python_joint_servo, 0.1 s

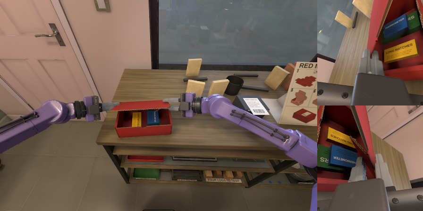R joints 66 55 109 111 -66 -30 -80, 545 -34 919, 38 87 -32, 60 4 80, 21. L joints 86 80 87 116 -27 -30 -115, 534 184 920, 48 -82 -33, -60 -3 -80, 2. Torso joints 620. Base. Head 0 46. Camera 130 0 1337, 70 0 -72, 0 -100 0
right.servo_j([1.160, 0.961, 1.899, 1.946, -1.160, -0.531, -1.393])
right.gripper.move(0.021)
left.servo_j([1.496, 1.393, 1.511, 2.019, -0.470, -0.530, -2.008])
left.gripper.move(0.002)
torso.move(0.620)
base.move(0.000, 0.000, 0.000)
head.move(0.001, 0.802)

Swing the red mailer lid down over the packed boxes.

right.servo_j([1.141, 1.041, 1.952, 1.961, -1.031, -0.584, -1.468])
right.gripper.move(0.061)
left.servo_j([1.487, 1.388, 1.513, 2.017, -0.453, -0.526, -2.022])
left.gripper.move(0.000)
head.move(0.003, 0.802)
